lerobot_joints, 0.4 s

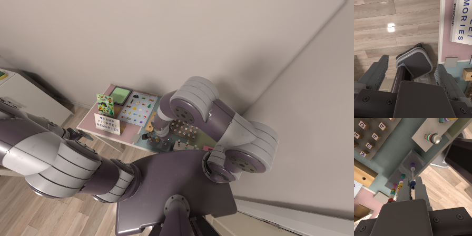R joints -47 1 58 99 0 21 112, 260 27 168, 1 1 -100, -91 -42 -1, 12. L joints 52 11 28 111 0 30 -4, 262 445 235, 0 1 -100, 74 -68 0, 94. Torso joints 775. Base. Camera 6 -8 853, 49 -8 -87, -15 -99 0
{"right_j1.pos": -47.0, "right_j2.pos": 1.0, "right_j3.pos": 57.9, "right_j4.pos": 99.1, "right_j5.pos": 0.1, "right_j6.pos": 21.4, "right_j7.pos": 112.1, "right_grip.pos": 13, "left_j1.pos": 51.6, "left_j2.pos": 10.9, "left_j3.pos": 28.2, "left_j4.pos": 110.7, "left_j5.pos": -0.1, "left_j6.pos": 29.8, "left_j7.pos": -4.1, "left_grip.pos": 100, "t1.pos": 774.9, "forward.pos": 0.0, "left.pos": 0.0, "turn_left.pos": 0.0}

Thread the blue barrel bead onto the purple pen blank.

{"right_j1.pos": -47.0, "right_j2.pos": 2.0, "right_j3.pos": 58.4, "right_j4.pos": 98.5, "right_j5.pos": 0.1, "right_j6.pos": 20.4, "right_j7.pos": 112.1, "right_grip.pos": 0, "left_j1.pos": 51.6, "left_j2.pos": 10.9, "left_j3.pos": 28.2, "left_j4.pos": 110.7, "left_j5.pos": -0.1, "left_j6.pos": 29.8, "left_j7.pos": -4.1, "left_grip.pos": 100, "t1.pos": 774.9, "forward.pos": 0.1, "left.pos": -0.1, "turn_left.pos": 0.0}
